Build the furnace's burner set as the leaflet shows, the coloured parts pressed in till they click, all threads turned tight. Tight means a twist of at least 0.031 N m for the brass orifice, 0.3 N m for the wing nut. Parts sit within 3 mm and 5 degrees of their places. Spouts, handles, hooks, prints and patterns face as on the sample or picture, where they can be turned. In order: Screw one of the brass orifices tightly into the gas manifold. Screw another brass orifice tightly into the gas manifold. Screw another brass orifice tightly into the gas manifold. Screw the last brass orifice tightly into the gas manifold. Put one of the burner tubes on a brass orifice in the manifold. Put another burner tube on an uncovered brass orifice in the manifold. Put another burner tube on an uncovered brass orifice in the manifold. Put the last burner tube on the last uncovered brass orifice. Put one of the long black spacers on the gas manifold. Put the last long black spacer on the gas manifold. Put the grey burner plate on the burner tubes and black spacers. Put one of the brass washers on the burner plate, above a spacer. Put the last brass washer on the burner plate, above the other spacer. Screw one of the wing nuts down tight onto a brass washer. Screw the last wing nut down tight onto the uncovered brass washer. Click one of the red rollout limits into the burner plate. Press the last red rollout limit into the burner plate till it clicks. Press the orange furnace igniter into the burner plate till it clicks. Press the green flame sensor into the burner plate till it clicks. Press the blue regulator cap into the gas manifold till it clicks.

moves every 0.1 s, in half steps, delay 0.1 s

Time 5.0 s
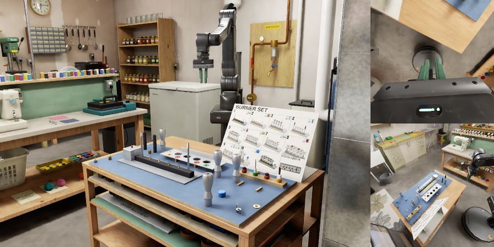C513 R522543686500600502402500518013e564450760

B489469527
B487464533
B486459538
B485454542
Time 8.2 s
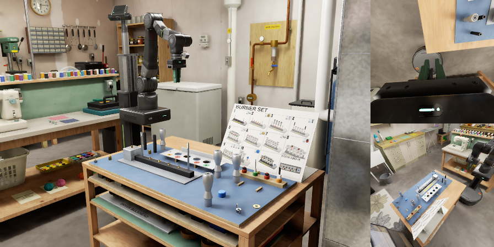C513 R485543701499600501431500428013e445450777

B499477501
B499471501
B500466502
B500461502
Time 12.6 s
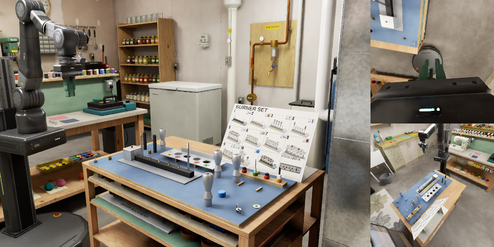C513 R380543570498600501461500408013e317450626

B508446574
B508444577
B509442580
B509440581
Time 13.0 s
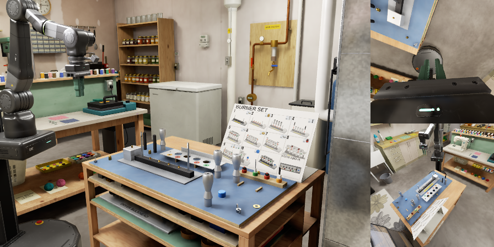C513 R389543571498600500480500402013e316450616

B509440582
B509440583
B510440582
B509441581
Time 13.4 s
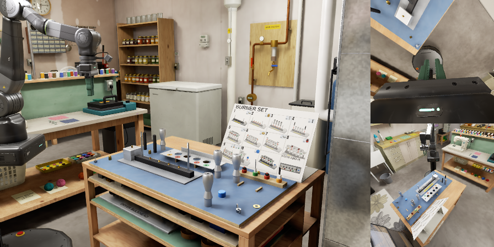C513 R401543576498600500509500400013e318450596

B509442579
B508444577
B508447573
B507450569
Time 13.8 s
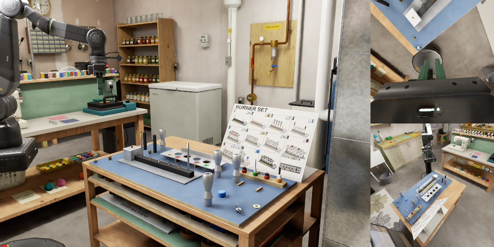C513 R408543581498600500529500404013e323450586

B506453565
B506456560
B505461554
B504465547
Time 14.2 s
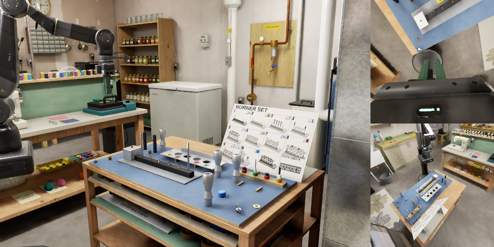C513 R414543588498600499549500413013e331450573

B503470541
B503475534
B502481527
B501486519
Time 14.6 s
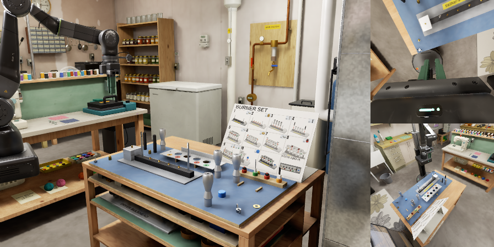C513 R417543592498600499558500418013e335450568

B501491512
B501495505
B501492504
B503480509
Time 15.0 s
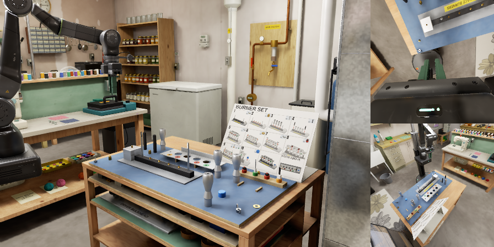C513 R418543593498600499560500420013e337450567

B506466515
B508454520
B509445524
B510441527
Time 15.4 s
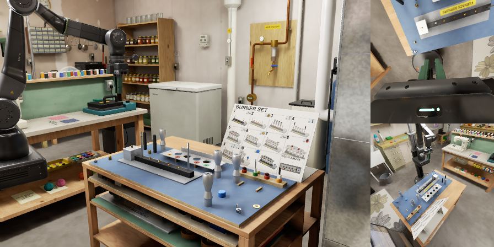C513 R428543587499600499564500424013e350450556

B511440527
B511442526
B510448524
B508457520
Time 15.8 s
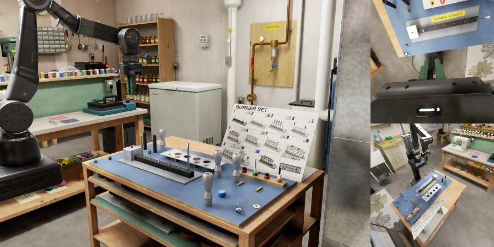C513 R442543580498600499570500428013e363450546

B505467515
B503480509
hold
hold
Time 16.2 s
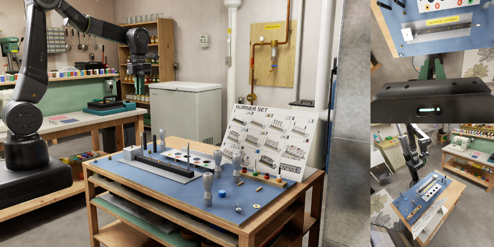C513 R450543577498600499572500431013e374450538

hold
hold
hold
hold
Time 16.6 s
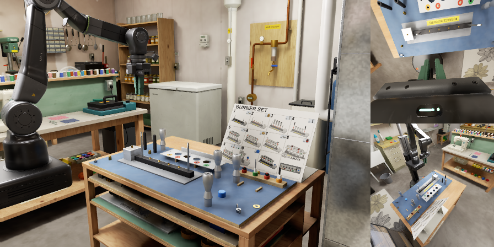C513 R449543577499600499572500431013e374450538

hold
hold
B500496500
B501488500
B503477501
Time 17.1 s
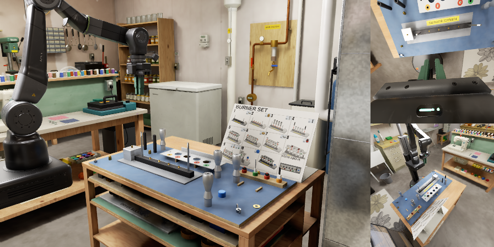C513 R450543577499600499572500431013e375450538

B504466501
B505456502
B506449502
B506443502
